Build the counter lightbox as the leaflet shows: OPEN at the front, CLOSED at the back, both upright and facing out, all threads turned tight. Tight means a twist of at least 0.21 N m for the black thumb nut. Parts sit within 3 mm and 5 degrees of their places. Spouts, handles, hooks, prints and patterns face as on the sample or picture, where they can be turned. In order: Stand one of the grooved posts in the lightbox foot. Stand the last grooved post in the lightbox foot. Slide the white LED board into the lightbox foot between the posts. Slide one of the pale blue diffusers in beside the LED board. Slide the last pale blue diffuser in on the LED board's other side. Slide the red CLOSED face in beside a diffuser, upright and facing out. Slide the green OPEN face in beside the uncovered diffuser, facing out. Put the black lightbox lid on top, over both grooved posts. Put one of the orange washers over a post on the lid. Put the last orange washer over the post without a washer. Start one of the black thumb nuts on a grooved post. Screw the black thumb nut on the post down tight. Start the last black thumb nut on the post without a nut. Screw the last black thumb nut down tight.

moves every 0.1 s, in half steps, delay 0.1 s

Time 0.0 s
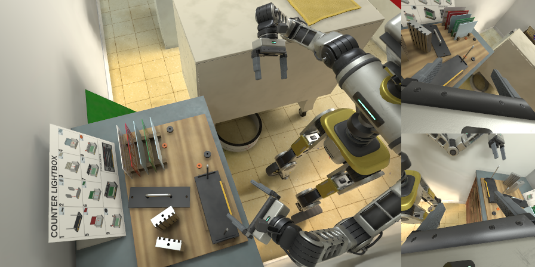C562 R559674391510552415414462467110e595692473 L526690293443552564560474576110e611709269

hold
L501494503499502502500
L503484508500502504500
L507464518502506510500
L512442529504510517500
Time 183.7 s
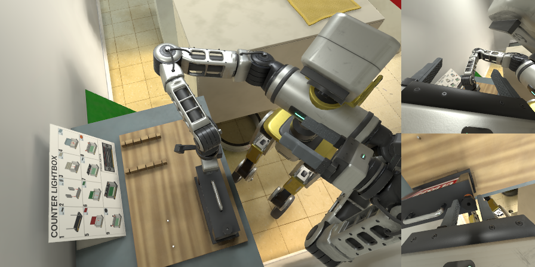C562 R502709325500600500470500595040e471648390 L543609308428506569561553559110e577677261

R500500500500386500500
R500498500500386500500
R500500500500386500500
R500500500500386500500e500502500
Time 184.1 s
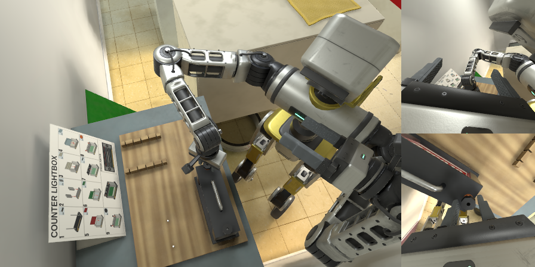C562 R502709325500600500409500542040e471650390 L543609308428506569561553559110e577677261

R500500500500386500500
R500500500500386500500
R500500500500386500500
R500500500500386500500
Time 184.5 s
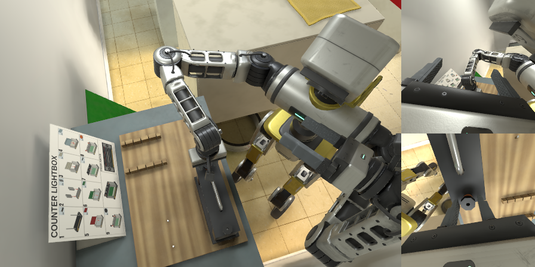C562 R502709325500600500408500461040e471651390 L543609308428506569561553559110e577677261

R500500500500386500500e500502500
R500500500501386498500
R500500500501386498500
R500500500500386500500
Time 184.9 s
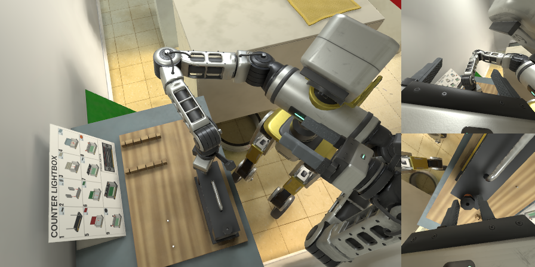C562 R502709325500600500467500405040e471652390 L543609308428506569561553559110e577677261

R500500500500386500500e500498500
R502500501500386500500
R500500500500386500500
R500500500500386500500
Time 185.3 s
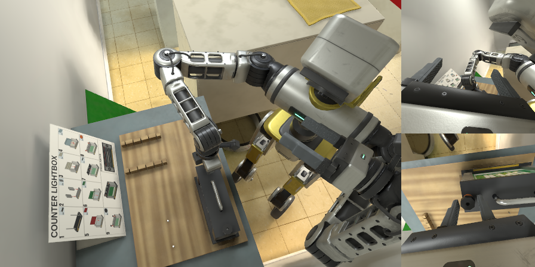C562 R502709325500600500548500412040e471653390 L543609308428506569561553559110e577677261

R500500500500386500500
R500500500500386500500e500500500
R500500500500392500500
R500500500500418500500
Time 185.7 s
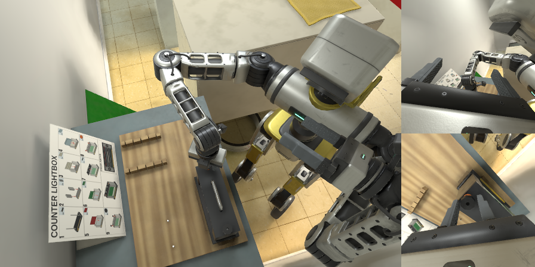C562 R502709325500600500597500476040e471654390 L543609308428506569561553559110e577677261

R500500500500450500500
R500500500500478500500
hold
hold
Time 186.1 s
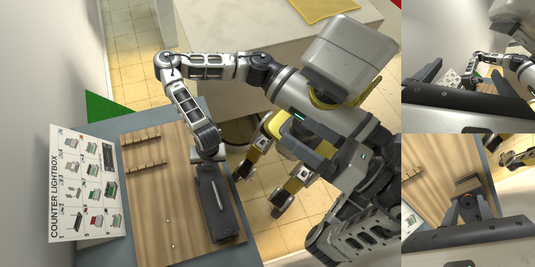C562 R502709325500600500600500509040e471655390 L543609308428506569561553559110e577677261

R500500500500500500460
hold
hold
hold
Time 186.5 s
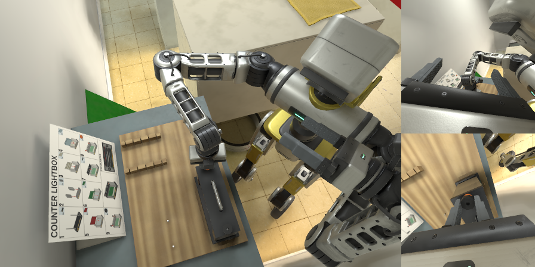C562 R502709325500600500600500509028e471655390 L543609308428506569561553559110e577677261

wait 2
R500500500500546500500
R500500500500594500500
R500500500500612500500e501494498
R500500500500614500500
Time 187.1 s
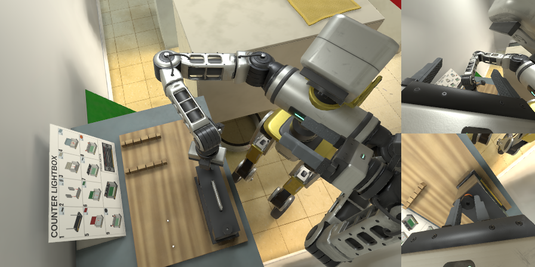C562 R502709325500600500590500457028e471655390 L543609308428506569561553559110e577677261

R500500500500614500500
R500500500500614500500e503490499
R501500498500614500500
R501500498500614500500
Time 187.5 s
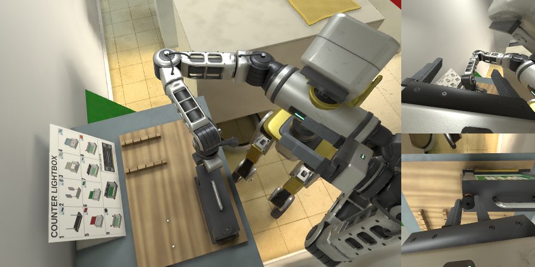C562 R502709325500600500538500408028e471654390 L543609308428506569561553559110e577677261

R501500498500614500500
R501500498500614500500
R501500498500614500500e502492496
R501500498500614500500
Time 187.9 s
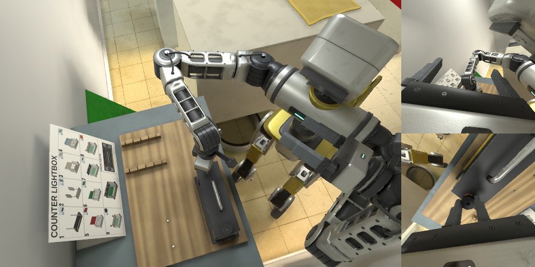C562 R502709326500600500457500410028e471653390 L543609308428506569561553559110e577677261

R501500498500614500500
R501500498500614500500e503488499
R501500498500614500500
R501500498500614500500
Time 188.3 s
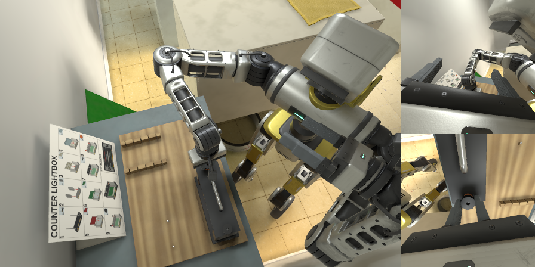C562 R502709326500600500404500471028e471651391 L543609308428506569561553559110e577677261

R499500497500614500500
R499500497500614500500
R499500497500614500500
R499500497502614501500e502488496
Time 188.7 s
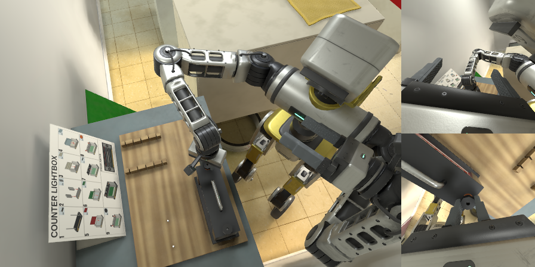C562 R502709326500600500420500560028e471650391 L543609308428506569561553559110e577677261

R499500497502614501500
R499500497502614501500
R499500497502614501500
R499500497502614501500e502488496
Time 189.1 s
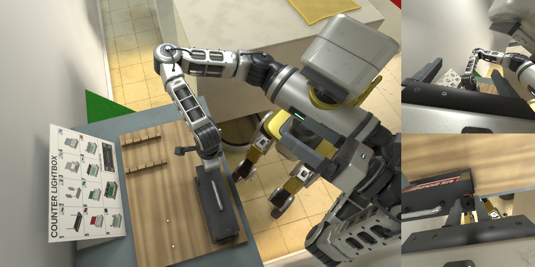C562 R502709326500600500480500598028e471649391 L543609308428506569561553559110e577677261

R499500497502616501500
R498500499502610501500
R498500499502582501500
R498500499500550500513
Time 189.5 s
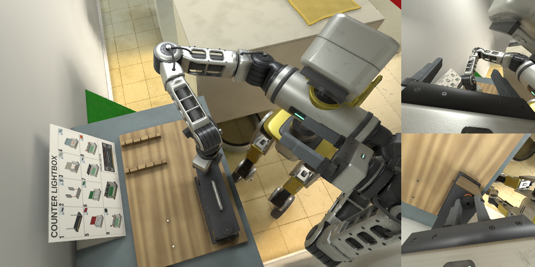C562 R502709325500600500560500580028e472647390 L543609308428506569561553559110e577677261

R498500499500524500500
hold
hold
hold
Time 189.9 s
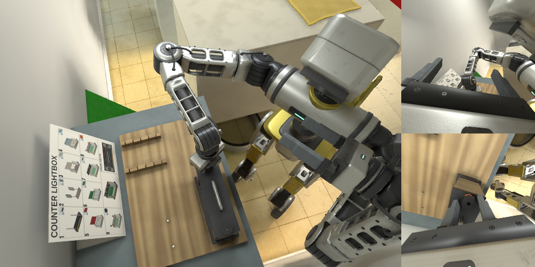C562 R502709325500600500568500573041e472647390 L543609308428506569561553559110e577677261

hold
R500500500500454500500
R500500500500408500500e501500498
R500500500500388500500
R500500500500386500500
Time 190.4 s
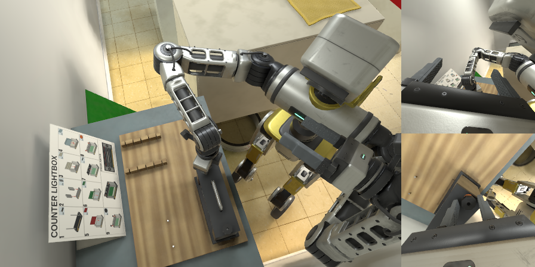C562 R502709325500600500522500598041e472647390 L543609308428506569561553559110e577677261

R500500500500386500500
R500500500500386500500
R500500500500386500500e501500498
R500500500500386500500
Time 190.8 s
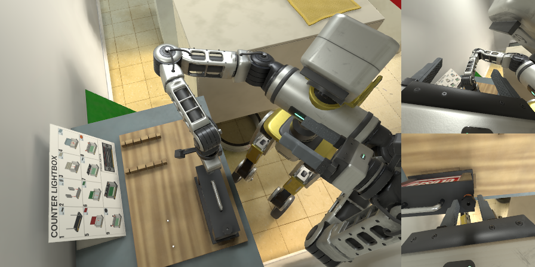C562 R502709325500600500451500587041e471649390 L543609308428506569561553559110e577677261

R500500500500386500500
R500502500500386500500
R500500500500386500500
R500500500500386500500e500502500
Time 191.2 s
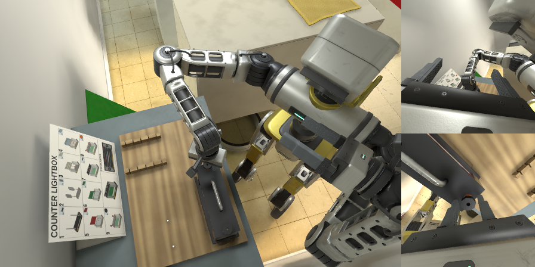C562 R502709325500600500403500523041e471650390 L543609308428506569561553559110e577677261

R500500500500386500500
R500500500500386500500
R500500500500386500500
R500500500500386500500
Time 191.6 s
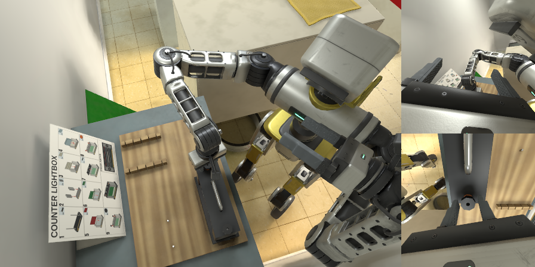C562 R502709325500600500418500443041e471651390 L543609308428506569561553559110e577677261

R500500500500386500500e500500500
R500500500500386500500
R500500500500386500500
R500500500500386500500
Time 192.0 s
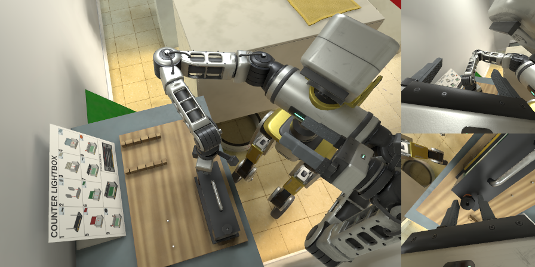C562 R502709325500600500487500401041e471652390 L543609308428506569561553559110e577677261

R500500500500386500500
R500500500502386501500e499502497
R500500500502386501500
R500500500500386500500
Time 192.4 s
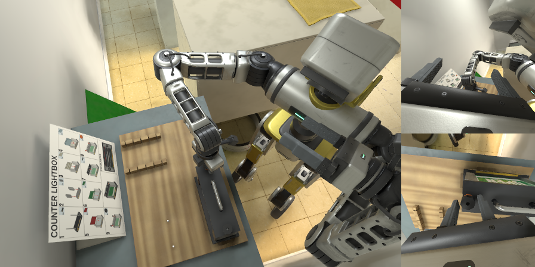C562 R502709325500600500565500424041e471654390 L543609308428506569561553559110e577677261

R500500500501386498500e501504498
R500500500501392498500
R500500500500420500500
R500500500500454500500
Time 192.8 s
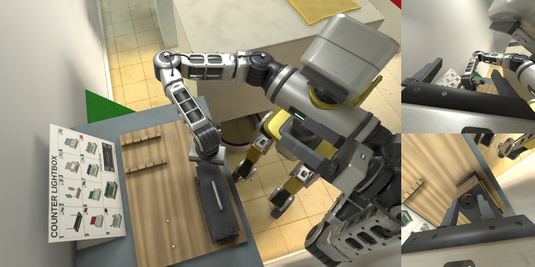C562 R502709325500600500600500492041e471655390 L543609308428506569561553559110e577677261

R500500500500482500500
hold
hold
R500500500500500500460
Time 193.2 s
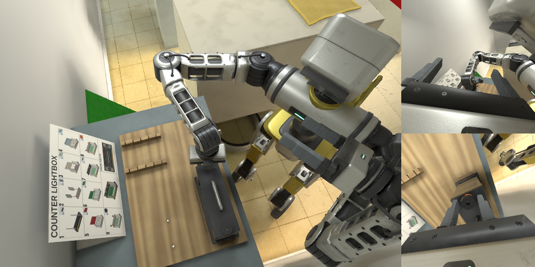C562 R502709325500600500600500506041e471655390 L543609308428506569561553559110e577677261

hold
hold
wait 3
R500500500500546500500
R500500500499592502500e502488501
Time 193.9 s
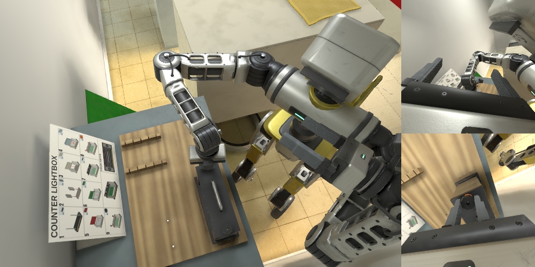C562 R502709325500600500600500506028e471655390 L543609308428506569561553559110e577677261

R500500500499612502500
R500500500500614500500
R500500500500614500500
R500500500500614500500
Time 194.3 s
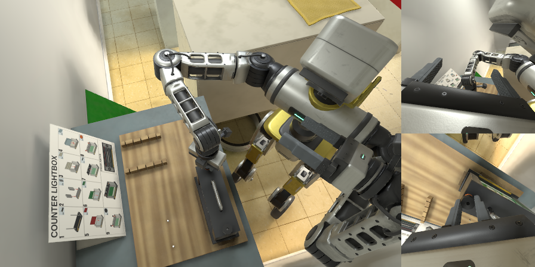C562 R502709325500600500578500437028e471654390 L543609308428506569561553559110e577677261

R502500501500614500500e502494496
R503500499500614500500
R503500499500614500500
R503500499500614500500e502492494
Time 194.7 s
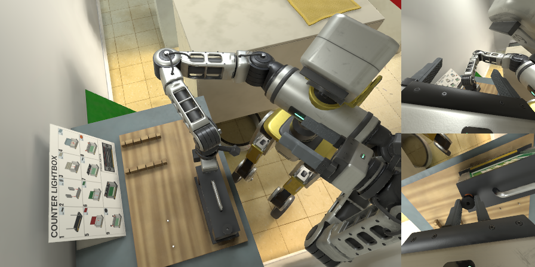C562 R502709326500600500505500400028e471653391 L543609308428506569561553559110e577677261

R501500498500614500500
R501500498500614500500
R501500498500614500500e502494494
R502500496500614500500
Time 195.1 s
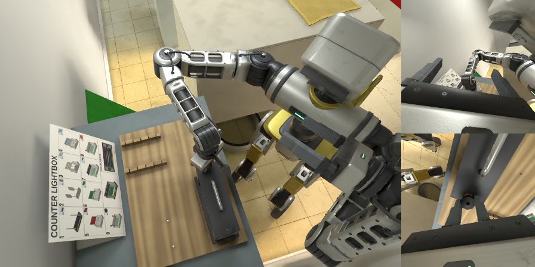C562 R502709326500600500430500429028e471652391 L543609308428506569561553559110e577677261

R502500496500614500500
R502500496500614500500e502492494
R502500496500614500500
R500500496500614500500
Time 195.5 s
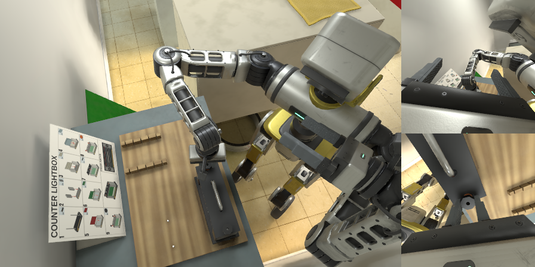C562 R502709326500600500400500504028e471651391 L543609308428506569561553559110e577677261

R499500497500614500500e503488497
R499500497500614500500
R499500497502614501500
R499500497502614501500
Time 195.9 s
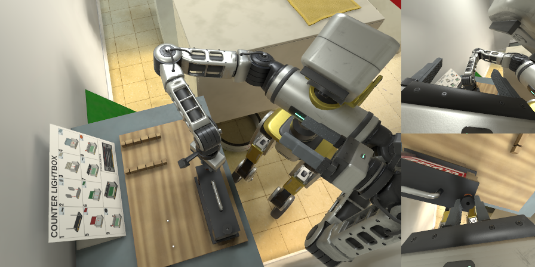C562 R502709326500600500436500577028e471649391 L543609308428506569561553559110e577677261

R499500497502614501500
R499500497502614501500e502490496
R498500499502614501500
R498500499502610501500
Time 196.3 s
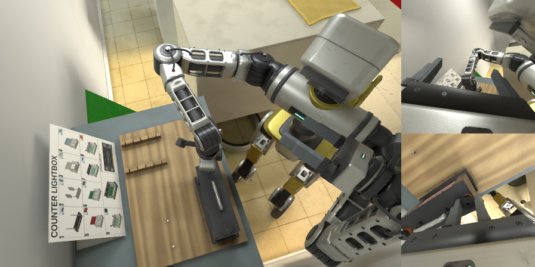C562 R502709325500600500514500599028e472648390 L543609308428506569561553559110e577677261

R498500499500580500500
R498500499500544500512
R498500499502518501500
hold
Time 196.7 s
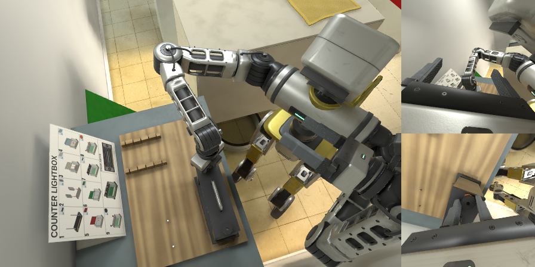C562 R502709325500600500567500574040e472647390 L543609308428506569561553559110e577677261

R500500500500502500500
hold
hold
R502502501500452500500e500498500
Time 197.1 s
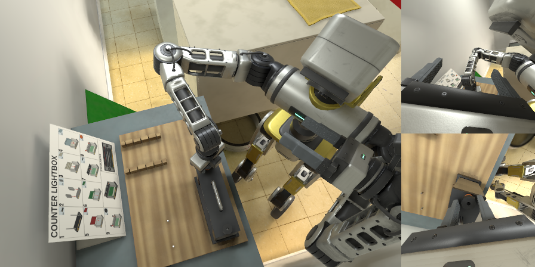C562 R502709325500600500569500573040e472647390 L543609308428506569561553559110e577677261

R502502501500406500500
R500500500500388500500
R500500500500386500500
R498500499500386500500e500504500
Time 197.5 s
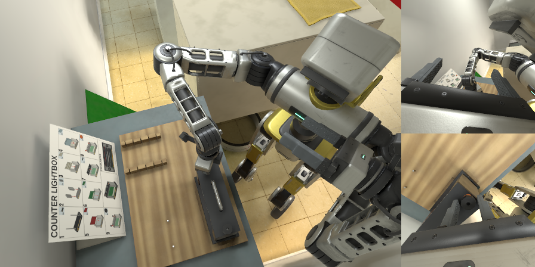C562 R502710325500600500522500598040e472648390 L543609308428506569561553559110e577677261

R500500500500386500500
R500500500500386500500
R500500500500386500500
R500500500500386500500e500500500
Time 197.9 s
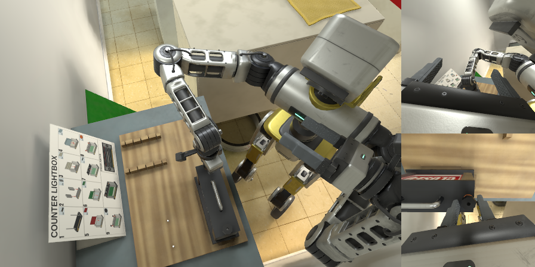C562 R502710325500600500442500582040e471650390 L543609308428506569561553559110e577677261

R500500500500386500500
R500500500500386500500
R500500500500386500500
R500500500500386500500
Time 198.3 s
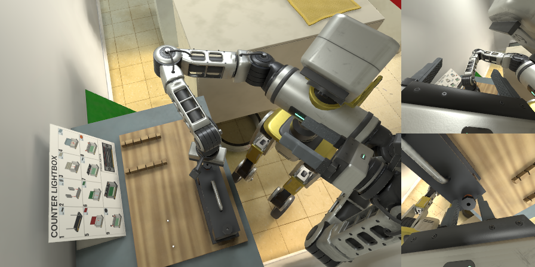C562 R502710325500600500401500512040e471651390 L543609308428506569561553559110e577677261

R500500500500386500500e500502500
R500502500500386500500
R500500500500386500500
R500500500500386500500
